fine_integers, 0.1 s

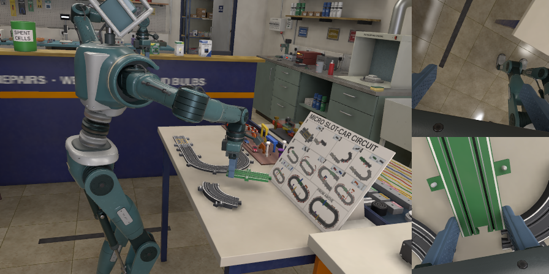R 348 -408 52, 0 -1 -100, -67 -74 1, 57. L 326 445 320, 0 0 -100, 0 -100 0, 110. Base. Camera -359 -1364 581, 49 81 -33, 86 -50 6
34800,-40773,5241,29261,-11260,26,5675,32633,44535,31967,-31414,-30,-19,11000,0,0,0

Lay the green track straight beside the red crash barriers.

35053,-37071,5341,30094,-8799,35,4624,32636,44536,31964,-31419,-33,-20,11000,-9,-8,-1
